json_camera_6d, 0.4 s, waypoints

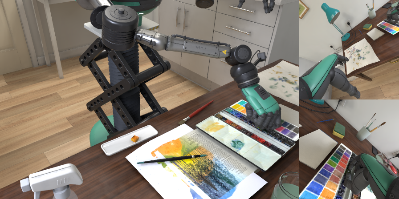R 319 82 768, 0 84 54, 64 42 -65, 5, tips 18 32 106, 18 60 109, 7 45 66, -10 42 59, -22 41 54. L 420 -373 1068, 0 84 55, -72 -38 58, 96, tips 15 12 123, 21 -106 124, 4 -106 125, -13 -107 122, -28 -104 102. Base. Camera 1270, 0 -84 -55
{"right": {"position": [0.319, 0.082, 0.768], "rotation": [0.769, -0.351, 0.535, 0.639, 0.417, -0.646], "gripper": 0.005, "thumb": [0.018, 0.032, 0.106], "index": [0.018, 0.060, 0.109], "middle": [0.007, 0.045, 0.066], "ring": [-0.010, 0.042, 0.059], "little": [-0.022, 0.041, 0.054]}, "left": {"position": [0.420, -0.373, 1.068], "rotation": [-0.692, 0.394, -0.605, -0.722, -0.380, 0.578], "gripper": 0.096, "thumb": [0.015, 0.012, 0.123], "index": [0.021, -0.106, 0.124], "middle": [0.004, -0.106, 0.125], "ring": [-0.013, -0.107, 0.122], "little": [-0.028, -0.104, 0.102]}, "base": [0.000, 0.000, 0.000]}

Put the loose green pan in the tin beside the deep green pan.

{"right": {"position": [0.320, 0.082, 0.768], "rotation": [0.769, -0.352, 0.534, 0.639, 0.418, -0.646], "gripper": 0.007, "thumb": [0.018, 0.031, 0.106], "index": [0.018, 0.062, 0.109], "middle": [0.007, 0.044, 0.067], "ring": [-0.010, 0.042, 0.059], "little": [-0.021, 0.040, 0.055]}, "left": {"position": [0.420, -0.373, 1.068], "rotation": [-0.692, 0.394, -0.605, -0.722, -0.380, 0.578], "gripper": 0.096, "thumb": [0.015, 0.012, 0.123], "index": [0.021, -0.106, 0.124], "middle": [0.004, -0.106, 0.125], "ring": [-0.013, -0.107, 0.122], "little": [-0.028, -0.104, 0.102]}, "base": [0.000, 0.000, 0.000]}
